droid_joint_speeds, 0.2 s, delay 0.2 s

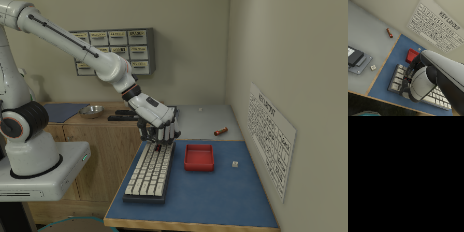R joints 2 -11 134 -15 28 10, 513 -2 32, -6 7 -100, 97 -21 -8, 7, tips 24 46 155, 25 86 155, 9 62 105, -14 57 93, -30 56 84. Torso joints 418. Base. Camera 594 -689 412, -3 93 -37, 100 2 -4

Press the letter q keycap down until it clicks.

[0.01, 0.00, 0.00, 0.03, 0.00, -0.03, 0.94, 0.000, 0.000, 0.000, 0.000, 0.000, 0.000, 0.000, 0.000, 0.000, 0.000, 0.000, 0.000, 0.000, 0.000, 0.000, -0.001, 0.000, 0.000, 0.00]
